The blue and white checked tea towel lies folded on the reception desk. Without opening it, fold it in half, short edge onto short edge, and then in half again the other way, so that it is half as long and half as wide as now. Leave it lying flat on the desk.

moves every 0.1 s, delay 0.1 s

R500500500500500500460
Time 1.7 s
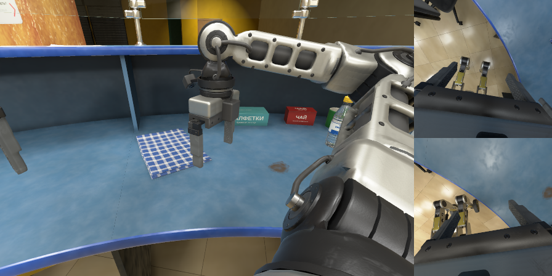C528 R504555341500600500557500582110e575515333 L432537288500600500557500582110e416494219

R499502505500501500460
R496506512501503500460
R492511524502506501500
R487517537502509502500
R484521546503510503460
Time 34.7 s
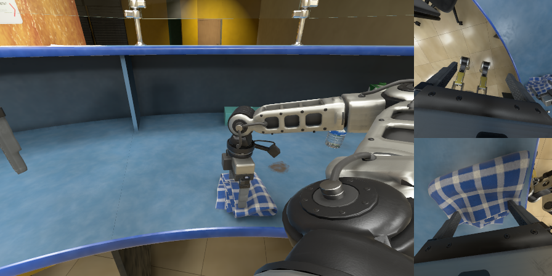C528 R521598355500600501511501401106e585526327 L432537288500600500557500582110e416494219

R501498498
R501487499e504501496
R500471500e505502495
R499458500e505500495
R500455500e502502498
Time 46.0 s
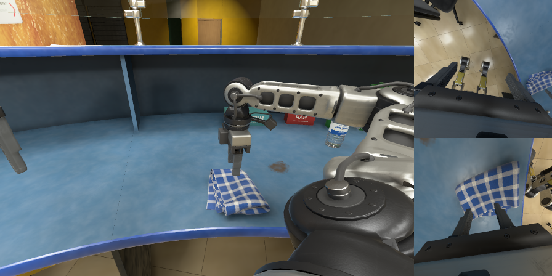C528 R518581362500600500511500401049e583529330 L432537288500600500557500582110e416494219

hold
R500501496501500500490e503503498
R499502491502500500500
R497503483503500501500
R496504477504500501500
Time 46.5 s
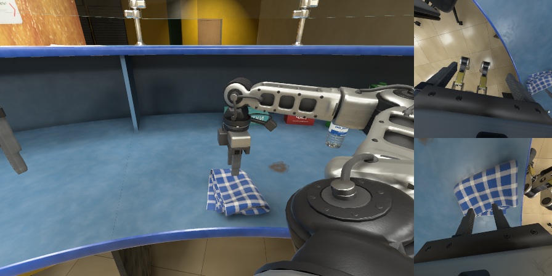C528 R518582361500600502511502401039e583529329 L432537288500600500557500582110e416495219

R496505474504500500500
R495506473504500500500
R495507472505500501500
R496509474506500501500
R497516480504500500500
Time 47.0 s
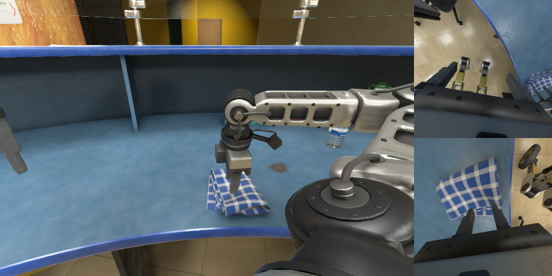C528 R516585346499599510511510401039e587527325 L432537288500600500557500582110e416495219

R498522486
R499524493
R499522498
R499516500
R500509500
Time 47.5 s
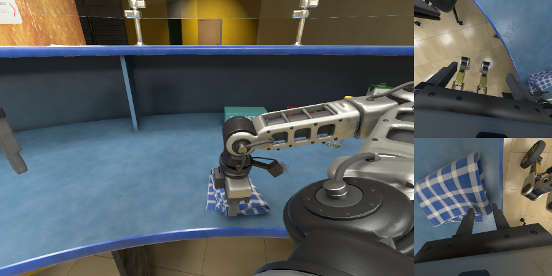C528 R515596340499599514511514402039e586526326 L432537288500600500557500582110e416495219

R501504500
hold
hold
R500500500500500500460
hold
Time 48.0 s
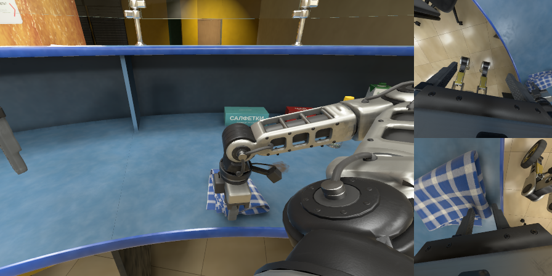C528 R515598340499599514511514402039e585526327 L432537288500600500557500582110e416495219

R500501501
hold
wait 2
R500500501
hold
hold
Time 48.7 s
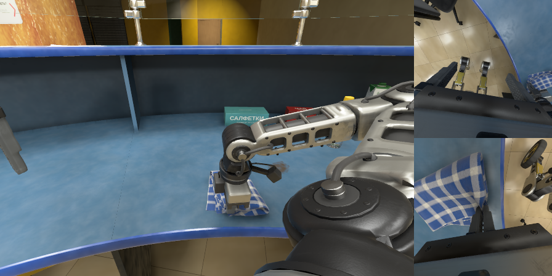C528 R515598340499599514511514402004e585526327 L432537288500600500557500582110e416495219

R499500501
hold
R500501501
hold
hold
R498498501500502500500
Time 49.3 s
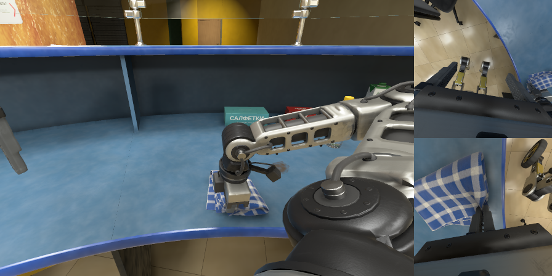C528 R515598340499599514511514402004e585526327 L432537288500600500557500582110e416495219

R495496502500504500500
R490496504500506500500
R488496505500509500500
R487498507500511500500
R487500507500511500500
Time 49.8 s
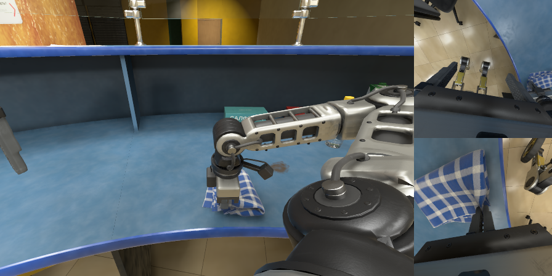C528 R510596342501599514499514401004e582529331 L432537288500600500557500582110e416495219

R487501508501510500500
R488502508501509500500
R491502506500507500500
R495501504500505501500
R498500502
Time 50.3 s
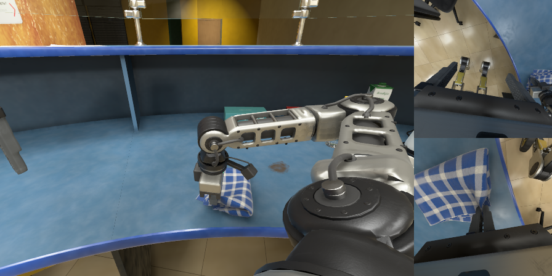C528 R504597346503599514483514402004e575534337 L432537288500600500557500582110e416495219

hold
hold
R500500499500500500538
R499500496
R499498494
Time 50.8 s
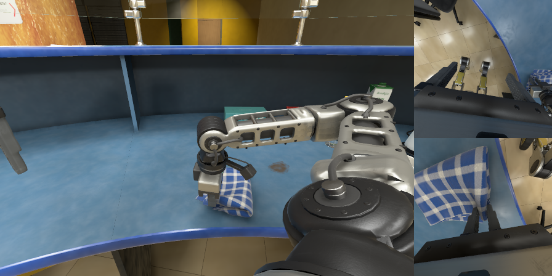C528 R504597346503599514482514403034e574535337 L432537288500600500557500582110e416495219

R499490493
R499481495
R500475500
R502474507
R504481517498500500500
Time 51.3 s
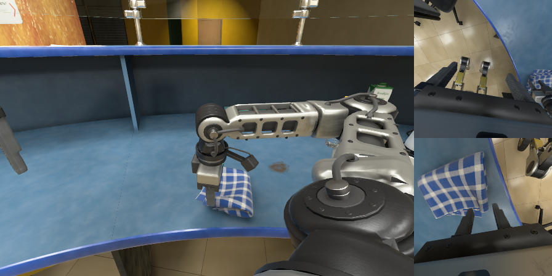C528 R504588344502599514482514403042e574534337 L432537288500600500557500582110e416495219

R507491525496500500500
R509497529496500501500
R509498529496500501500
R509498529496500501500
R508499530496500501500
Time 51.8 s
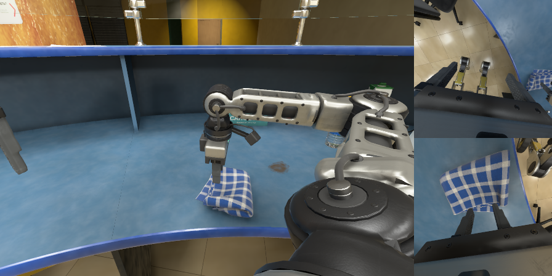C528 R508584359501600507482507402042e576533336 L432537288500600500557500582110e416495219

R508499530496500501500
R508499530497500500500
R508502529498500500500
R506506526
R505507519
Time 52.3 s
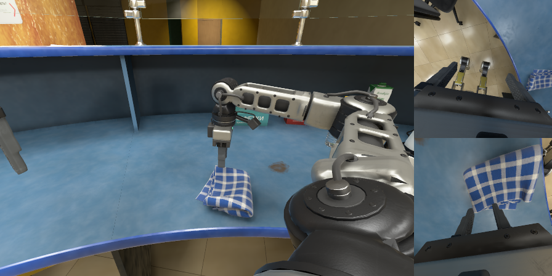C528 R512584375500600500482500402042e574534338 L432537288500600500557500582110e416495219

R503506511
R501503505500500500500
hold
hold
hold
R497503498500500500512
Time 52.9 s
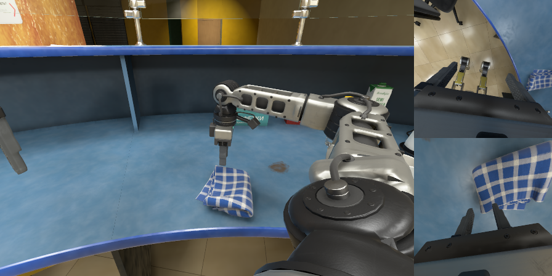C528 R513586379500600500482500402042e572535339 L432537288500600500557500582110e416495219

R493508496
R493515495
R495520497
R498520498
R499518499
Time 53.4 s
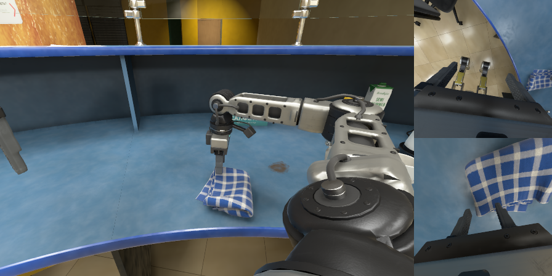C528 R510594377500600500482500402054e571536339 L432537288500600500557500582110e416495219

R500513500
R500508501
hold
R500501500
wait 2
R500501500500500500460
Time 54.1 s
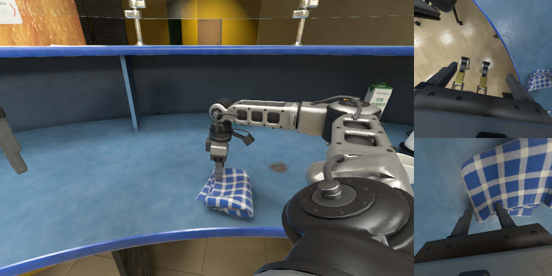C528 R510598378500600500482500402054e571537340 L432537288500600500557500582110e416495219

R500501500500500500460
R500501501501500500490
R500501501500500500492
R500502500500500500490
R500501499500500500490
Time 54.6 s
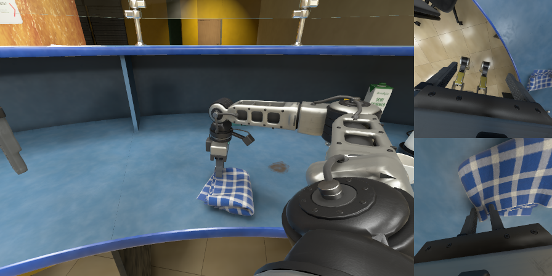C528 R510598378500600500482500402024e571537340 L432537288500600500557500582110e416495219

R500502499500500500494
R500502500500500500494
R500502500500500500494
R500502500500500500492
R500501500500500500492
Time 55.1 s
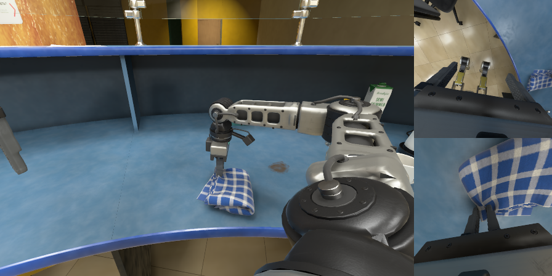C528 R510598378500600500482500402016e571537340 L432537288500600500557500582110e416495219

R500500501500500500494
R500501501500500500494
R500501501500500500495
R500501500500500500495
R500501500500500500495
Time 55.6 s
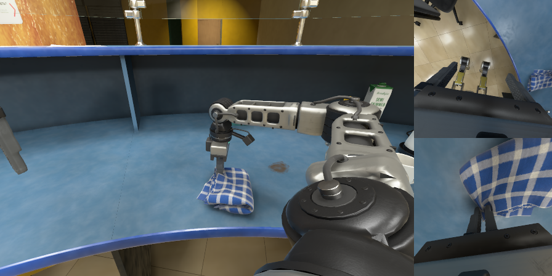C528 R510598378500600500481501402009e571537340 L432537288500600500557500582110e416495219

R500501501
hold
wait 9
Re501498499
hold
Re501499499
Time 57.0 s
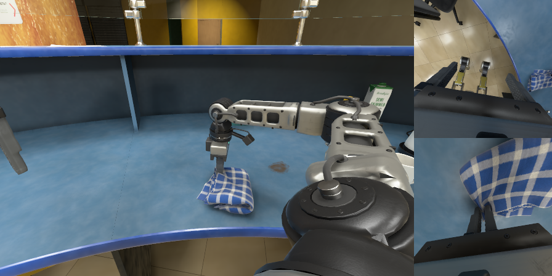C528 R510598378500600500481500402009e571537340 L432537288500600500557500582110e416495219

Re501500499
Re501500499
Re501500499
Re501500499
Re501500499
Re501500499
Re501499499
Re501499499
Re501498499
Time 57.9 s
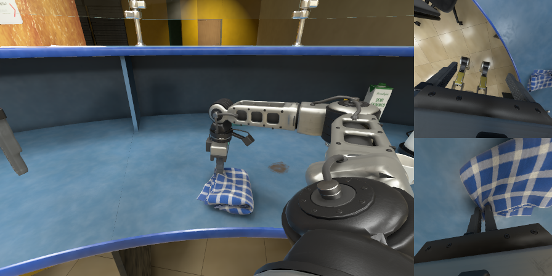C528 R510599378500600500481501402009e571537340 L432538288500600500557500582110e416495219

Re501500499
Re501500499
R500500500e499486500 Le501500500
R500496500e483429499
R499490499e467399497
R491476499e463401497
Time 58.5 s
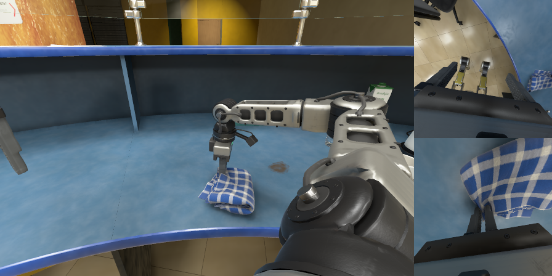C528 R514598379499600499478499403009e572534339 L432537288500600500557500582110e416494219

R479465497
R473455493
R480452490
R498458491499495500500
R507462492499492501500
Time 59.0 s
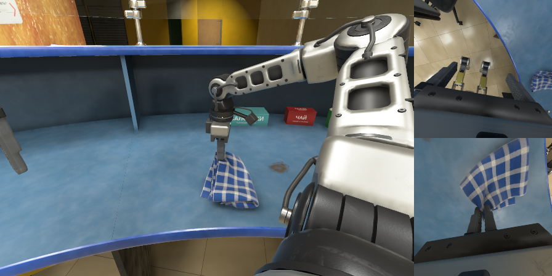C528 R511579376501600501483501402008e564504335 L432537288500600500557500582110e417494219

R507462491500492500500
R507461491500493499500
R507462491499493500500
R506462491499493500500
R506461490500493499500
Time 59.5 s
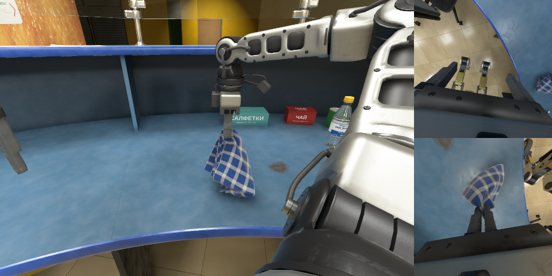C528 R514558371500600500498500400008e570497326 L432537288500600500557500582110e416494219

R506462490500493499500
R506466492500494500500
R505472493499495500500
R503480495499496500500
R501488497
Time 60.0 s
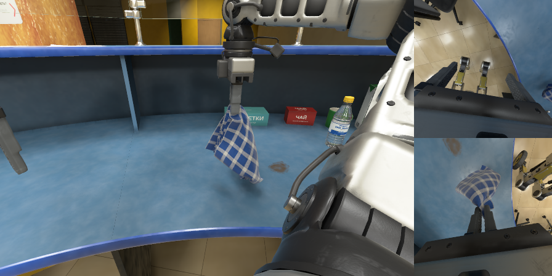C528 R517539367500600500510500400008e572492320 L432537288500600500557500582110e417494219

R501494499500499500500
hold
R500500500
hold
hold
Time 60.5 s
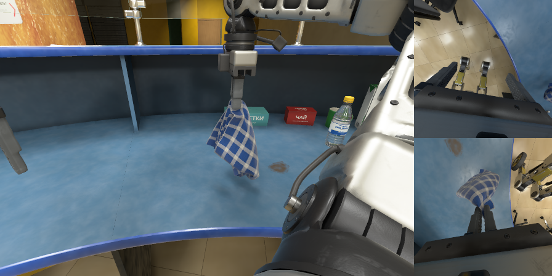C528 R517537366500600500511500401008e572492320 L432537288500600500557500582110e417494219

hold
hold
hold
hold
hold
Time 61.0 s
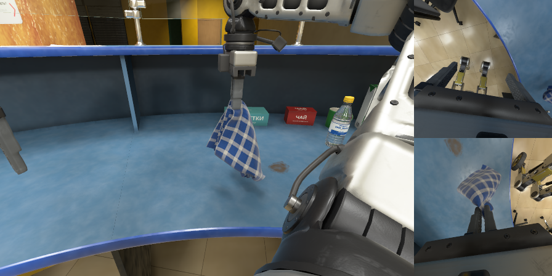C528 R517537366500600500511500401008e572492320 L432537288500600500557500582110e416494219

hold
hold
hold
hold
hold
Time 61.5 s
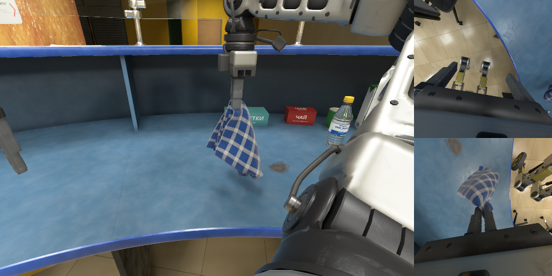C528 R517537366500600500511500401008e572492320 L432537288500600500557500582110e416494219

hold
hold
hold
hold
hold
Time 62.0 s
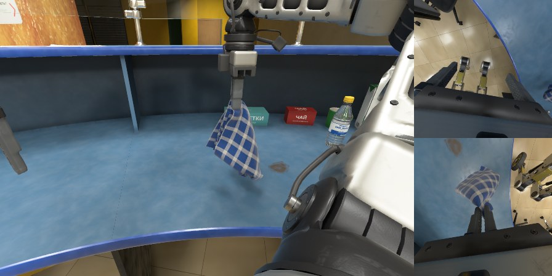C528 R517537366500600500511500401008e572492320 L432537288500600500557500582110e416494219

hold
hold
hold
hold
hold
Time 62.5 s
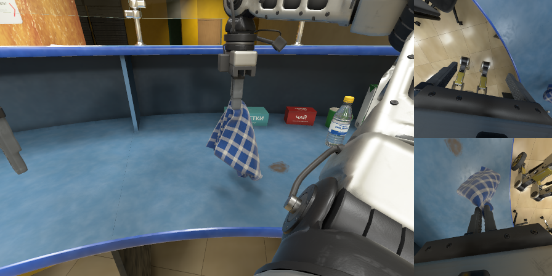C528 R517537366500600500511500401008e572492320 L432537288500600500557500582110e416494219

hold
hold
hold
hold
hold
hold
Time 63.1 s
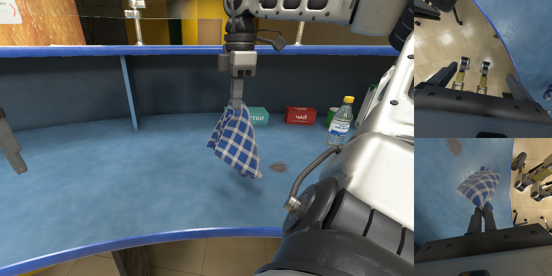C528 R517537366500600500511500401008e572492320 L432537288500600500557500582110e416494219

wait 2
R503502497
R507505494
R513509490e513503489
R517513486
R515517482
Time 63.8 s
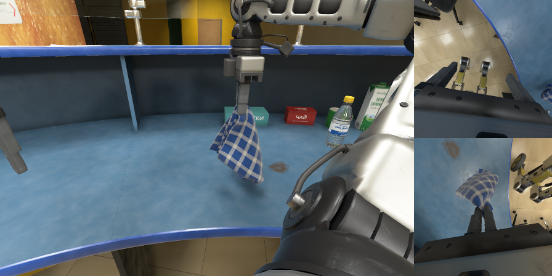C528 R522540363500600500511500401008e575493317 L432537288500600500557500582110e417494219

R508520482498500499500
R493519486493500499500
R480518490488500499500
R474517493487500498500
R472515494489500499500
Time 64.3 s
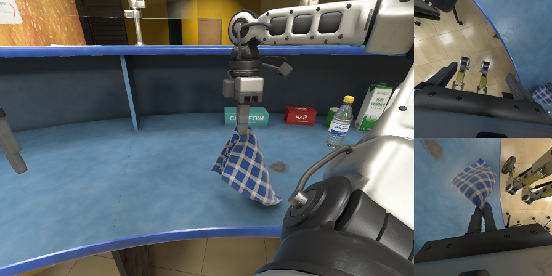C528 R518552355502599486511486402008e575497321 L432537288500600500557500582110e417494219

R472514494489500500500
R472514495489500500500
R472515496490500499500
R472515497490500499500
R471514498491501500500
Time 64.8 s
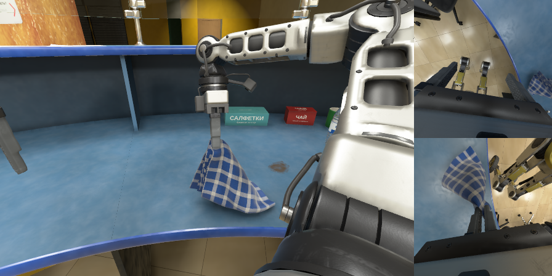C528 R504559352505595468511468406008e564499331 L432537288500600500557500582110e417494219

R471514499491501500500
R473514499491500500500
R475513499492500499500
R481509500494500500500
R488506500496500500500
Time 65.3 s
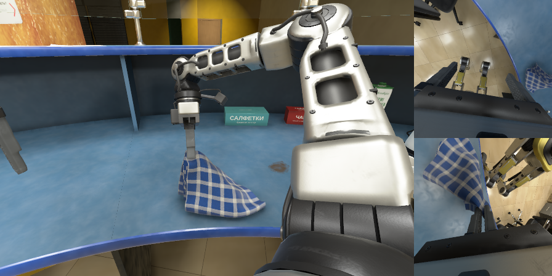C528 R489566351506588453509452413008e546500339 L432537288500600500557500582110e417494219

hold
hold
R500499500
R500500500
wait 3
R499500504
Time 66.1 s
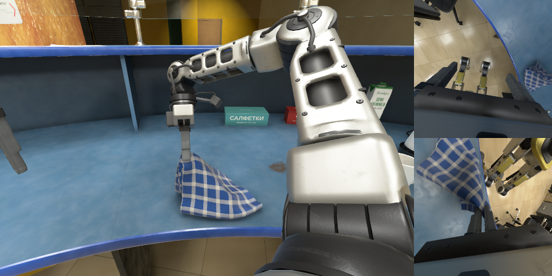C528 R487568351506587451509450414008e542501341 L432537288500600500557500582110e416494219

R497501510501500500500
R494503517503500500500
R492505523504500501500
R490506527505500501500
R489508528505500500500
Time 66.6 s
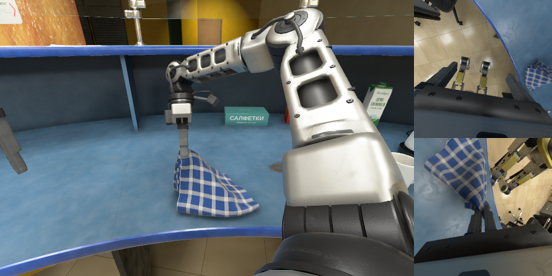C528 R484569358505588454510453412008e537502342 L432537288500600500557500582110e417494219

R488511527505500500500
R488513525504500501500
R487515523504500501500
R487517522505500500500
R486519521505500500500
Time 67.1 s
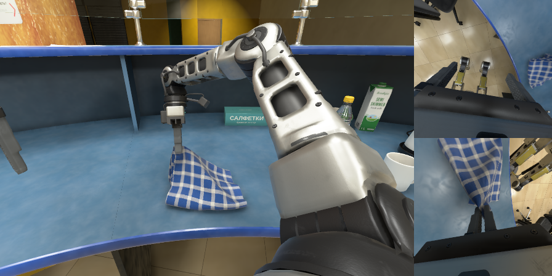C528 R477576374505592462510461408008e522509345 L432537288500600500557500582110e416494219

R486520520505500501500
R487521519507501501500
R487522518509500501500
R487524516510500501500
R487524515511500501500
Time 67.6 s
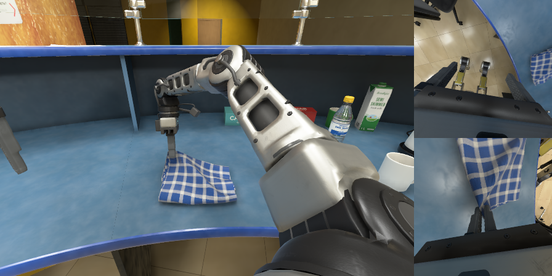C528 R470587383504596472510472405008e513515346 L432537288500600500557500582110e416494219

R486520513511500502500
R485515510509500502500e484498494
R489509507507500501500e484496494
R493504505505500500500e491497495
R497502502e497499497
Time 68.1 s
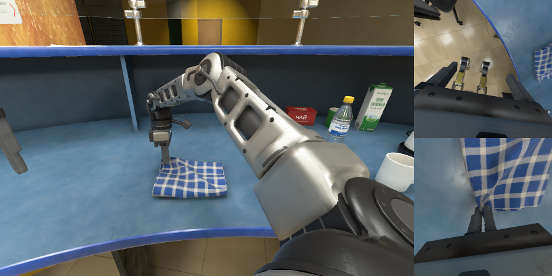C528 R463597390501599489511489401007e506517344 L432537288500600500557500582110e417494219

R498501500501500500500e500499499
hold
hold
R502496498499500501500
R503490495498499502500
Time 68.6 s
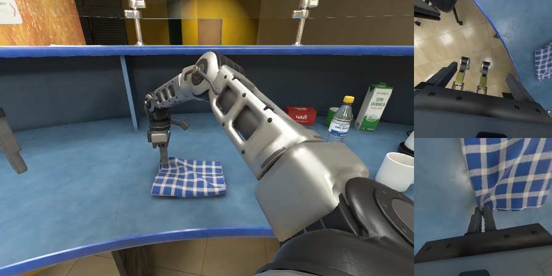C528 R462597390501600492511492401007e505517343 L432537288500600500557500582110e416494219

R505481491497498503500e519487502
R507475488496497504500e526484502
R509472486496497505500
R509471483496497505500
R510471481495496504500
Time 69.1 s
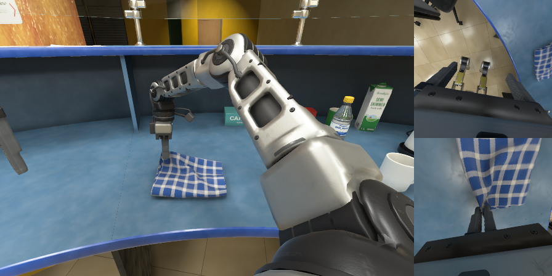C528 R465586385495599486516487402007e516509344 L432537288500600500557500582110e416494219

R511473480494495505500
R512475478491494506500
R513477476489492507500
R513478474489492507500
R513478473489492507500
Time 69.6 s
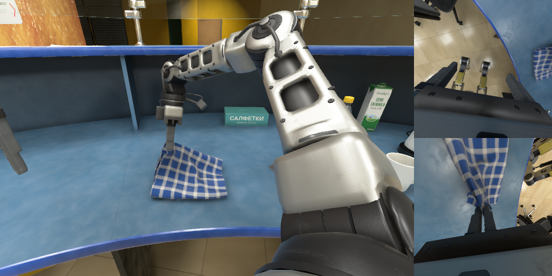C528 R471572373487595472528476407007e531502342 L432537288500600500557500582110e416494219

R514478473490492507500
R514479474490493506500
R513481476491493505500
R511484480492494505490
R507488486494496504500
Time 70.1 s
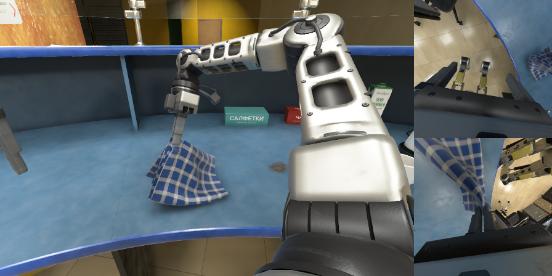C528 R479560359481586453545465418005e546503341 L432537288500600500557500582110e416494219

R504493492497498502500
R502497496
hold
hold
R500500500499499500500
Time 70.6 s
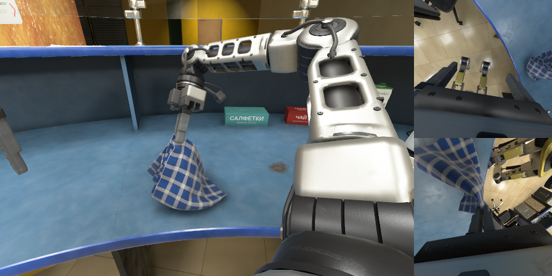C528 R481556354480583447549462422005e550504341 L432537288500600500557500582110e416494219

hold
R500500500500500500500
hold
hold
hold
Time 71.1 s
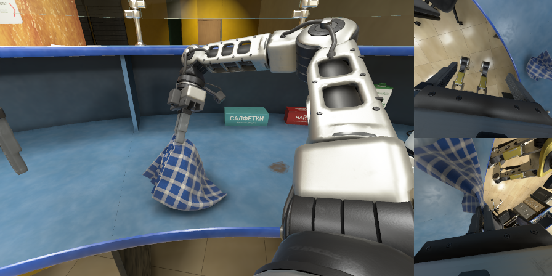C528 R481556354480582447549462422005e550504341 L432537288500600500557500582110e416494219

hold
hold
hold
hold
hold
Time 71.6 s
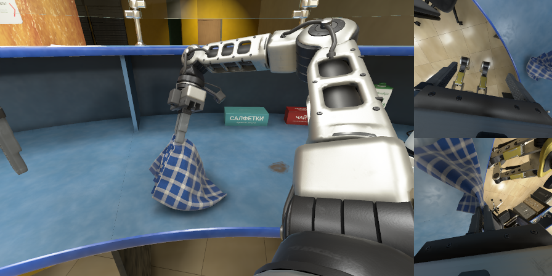C528 R481556354480582447549462422005e550504341 L432537288500600500557500582110e416494219

hold
hold
hold
hold
hold
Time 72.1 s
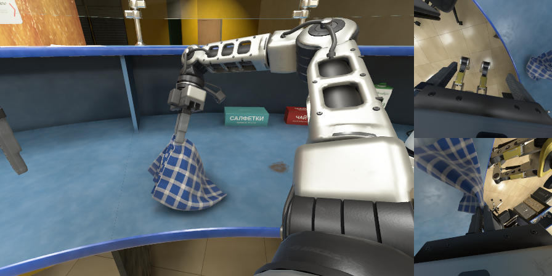C528 R481556354480582447549462422005e550504341 L432537288500600500557500582110e416494219

R500498502501498500500
R501496506502495500500
R501494510504491501500
R502492514506488501500
R502492517507487501500
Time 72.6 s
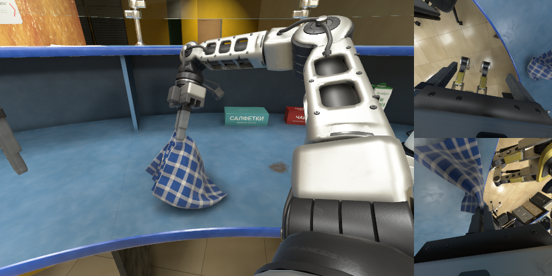C528 R482555357483584448555465425005e547503341 L432537288500600500557500582110e416494219

R501493518507486501500
R501495519506485502500
R499497519506485504500
R498501520505486505500
R497503519504486505500
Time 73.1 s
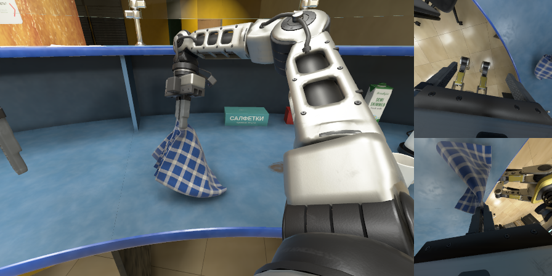C528 R482552367492589456575476439005e538502342 L432537288500600500557500582110e416494219

R496504518504487505500
R497504516504489504500
R498503512503492503500
R498502507502495502500
hold
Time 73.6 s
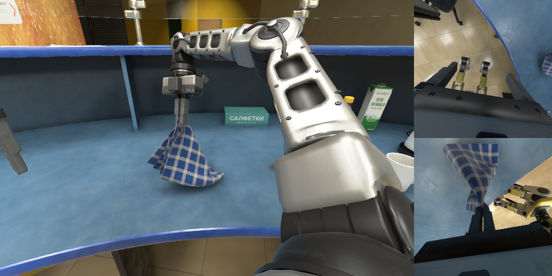C528 R480554376494592460588486455005e531504343 L432537288500600500557500582110e416494219

hold
hold
hold
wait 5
R502496499499500500500
R505491498498501501500
